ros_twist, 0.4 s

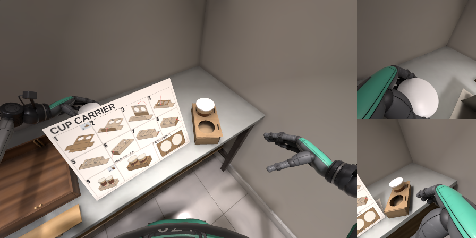R 313 -293 183, 27 77 -58, 95 -32 2, 96, tips 15 -11 123, 21 105 124, 4 105 126, -13 106 121, -28 104 103. L 539 343 140, 4 -76 -65, -100 -4 -1, 75, tips 14 -4 125, 21 -97 126, 4 -91 126, -12 -94 122, -27 -91 108. Base. Head -2 47. Camera 100 -3 602, 64 -3 -76, -4 -100 0

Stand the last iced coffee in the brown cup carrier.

right_twist: {linear: {x: 0.000, y: 0.000, z: 0.000}, angular: {x: 0.00, y: 0.00, z: 0.00}}
right_gripper: {position: 0.096}
right_thumb: {thumb_x: 0.000, thumb_y: 0.000, thumb_z: 0.000}
right_index: {index_x: 0.000, index_y: 0.000, index_z: 0.000}
right_middle: {middle_x: 0.000, middle_y: 0.000, middle_z: 0.000}
right_ring: {ring_x: 0.000, ring_y: 0.000, ring_z: 0.000}
right_little: {little_x: 0.000, little_y: 0.000, little_z: 0.000}
left_twist: {linear: {x: 0.001, y: -0.001, z: 0.003}, angular: {x: 0.00, y: 0.00, z: 0.00}}
left_gripper: {position: 0.061}
left_thumb: {thumb_x: 0.000, thumb_y: 0.000, thumb_z: 0.000}
left_index: {index_x: 0.000, index_y: 0.000, index_z: 0.000}
left_middle: {middle_x: 0.000, middle_y: 0.000, middle_z: 0.000}
left_ring: {ring_x: 0.000, ring_y: 0.000, ring_z: 0.000}
left_little: {little_x: 0.000, little_y: 0.000, little_z: 0.000}
cmd_vel: {linear: {x: 0.000, y: 0.000}, angular: {z: 0.000}}
head: {pan: 0.00, tilt: 0.00}
